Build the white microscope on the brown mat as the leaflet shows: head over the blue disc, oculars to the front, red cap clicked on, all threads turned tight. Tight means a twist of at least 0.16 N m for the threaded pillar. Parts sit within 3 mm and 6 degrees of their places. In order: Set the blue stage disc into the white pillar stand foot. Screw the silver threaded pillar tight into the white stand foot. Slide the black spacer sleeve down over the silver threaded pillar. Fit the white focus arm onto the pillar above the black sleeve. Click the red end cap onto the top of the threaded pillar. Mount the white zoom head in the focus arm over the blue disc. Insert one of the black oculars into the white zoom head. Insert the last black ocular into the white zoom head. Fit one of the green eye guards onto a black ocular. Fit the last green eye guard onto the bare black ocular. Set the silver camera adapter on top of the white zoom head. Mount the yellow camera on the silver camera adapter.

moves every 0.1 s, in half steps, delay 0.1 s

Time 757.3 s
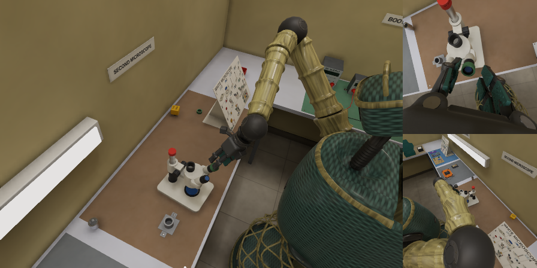C546 R534688397463592508580527554045e602599496

R500450579499524496500e560500540
R497454600499534492500e567502543
R492468613496546491500e562506540
R486490618496554491500e549510534
R481510619494558491517e532516529
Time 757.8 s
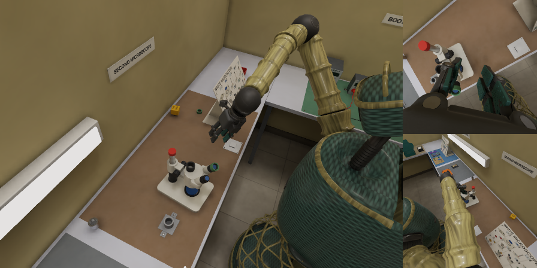C546 R532677425474595517595523520045e620600509

R474526616494560491500e519520527
R469540613493560493500e508526525
R465546610493558493500e500530524
R462548608493556495500e496532523
R462550608493554495500e496534523
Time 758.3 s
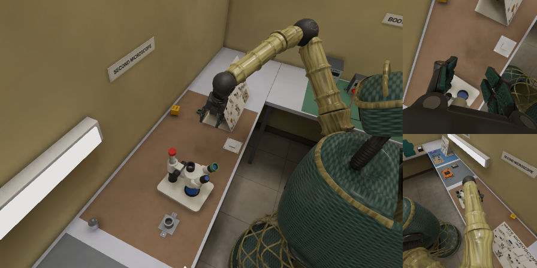C546 R523687456491598518593515465062e623608517

R462550608493550497500e496536523
R462550608494548499500e494538523
R462548608494546499500e496538523
R465548610494544501500e496538523
R469550611494542501500e498540523
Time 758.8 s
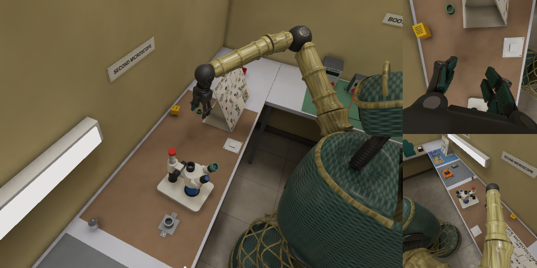C546 R513700486501599512568508427062e622619523

R473550610494542501500e500540522
R477552612494540503500e502542522
R483552611494538503500e504542524
R493556607494536503500e506542523
R499562606497536505500e510542523
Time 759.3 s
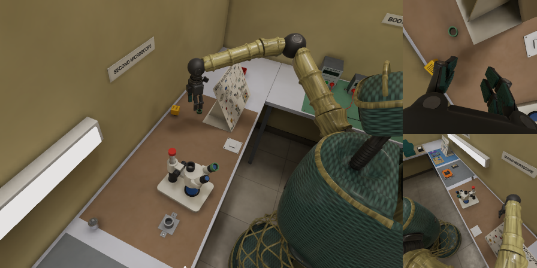C546 R508714517503600504537502407062e623630530

R507564596497532505500e514540522
R514562581496526503500e516538522
R517554564498520502500e518534519
R518548546500516502500
R515540530500512502500
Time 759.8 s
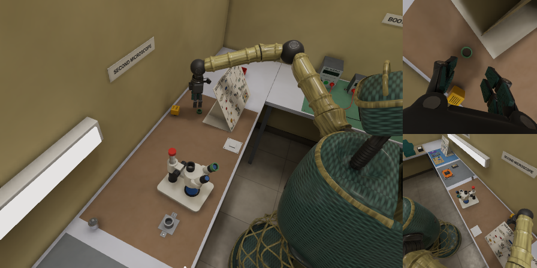C546 R511730538501600500514500401062e627640535

R511528516500506502500
R507516507
hold
hold
R500498498500502500500
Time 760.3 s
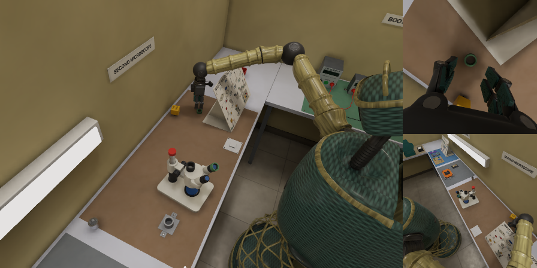C546 R513734540500600500511500401062e628642536

hold
hold
Re495490495
Re487462482
Re479446473
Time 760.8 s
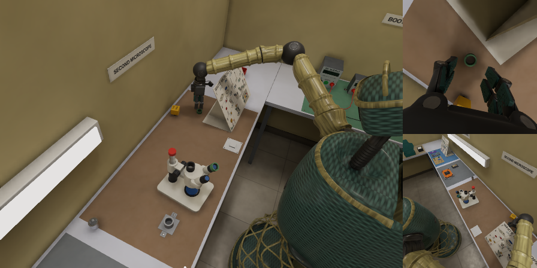C546 R513734540500600499510499401062e627638534

Re476442468
R500498500e473442464
Re471444462
Re469446461
R500496500e468448459
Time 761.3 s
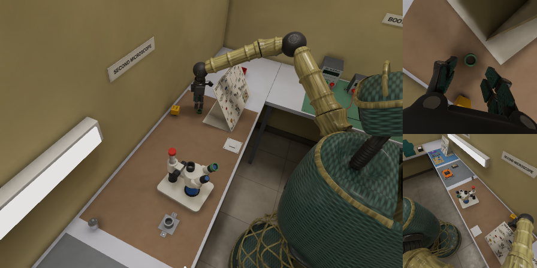C546 R513734540500600499510499401062e620623525

Re466450455
Re463454454
Re463458452
Re463460452
R500498500e468468457
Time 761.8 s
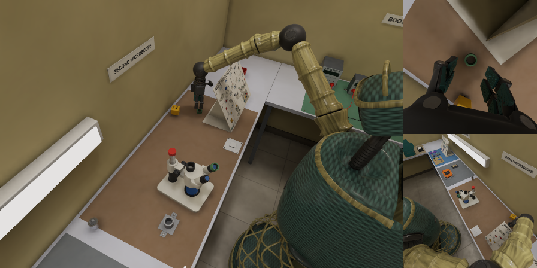C546 R513734540500600499510499401062e612613515

R500496500
hold
hold
hold
R500500498
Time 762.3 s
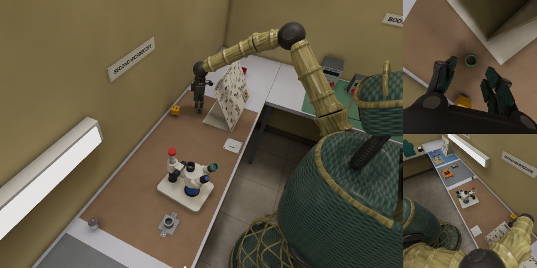C546 R513734540500600499510499401062e608609509

R500506498502500500500
R498526498
R498546498
R498554498
R498552498
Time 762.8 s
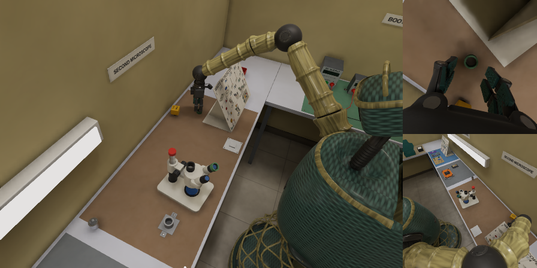C546 R512743540500600500510500401062e604613510

R500540498
R500526498
R500512500
hold
hold
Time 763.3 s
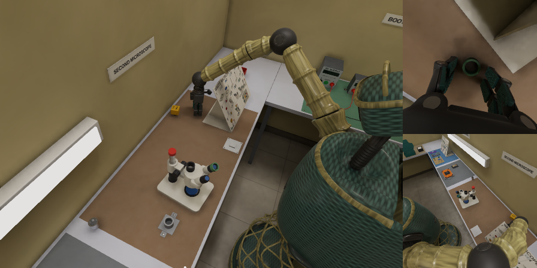C546 R512749540500600500510500401062e601616511

R500498498502498500465
hold
R500498498500500500500
hold
hold
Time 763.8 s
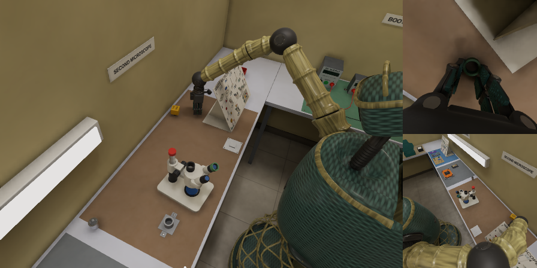C546 R512749540500600501511501401034e601616510

hold
hold
R495484495
R490466488
R476448470500500502500
R465436449503500504500
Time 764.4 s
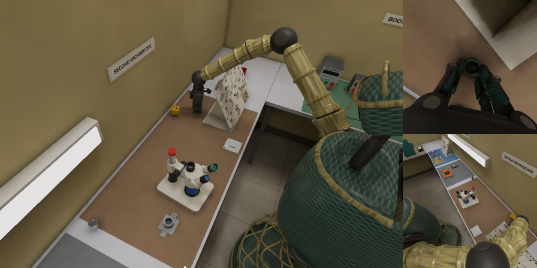C546 R511744538500600501511501401034e602612508

R459424430503502504500e497452458
R459414418503502506500
R464412411503500508500
R471414406501500508500
R479416402501502508500
